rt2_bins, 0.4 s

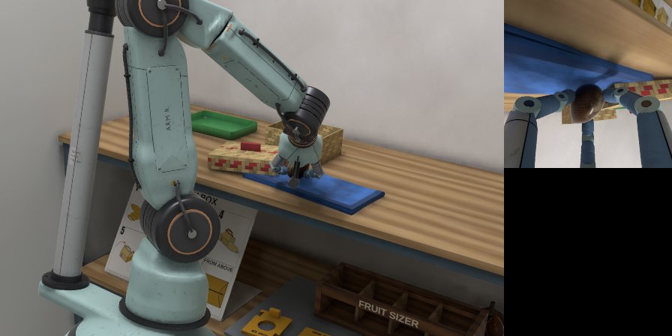R 363 -13 51, 61 39 -69, -7 89 45, 43, tips 0 -28 146, 26 15 146, -26 15 146. Base. Camera -813 -689 536, 78 53 -34, 57 -82 4

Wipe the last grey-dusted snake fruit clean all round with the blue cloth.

0 128 116 119 127 132 130 205 128 128 128 128 128 128 128 128 128 128 128 128
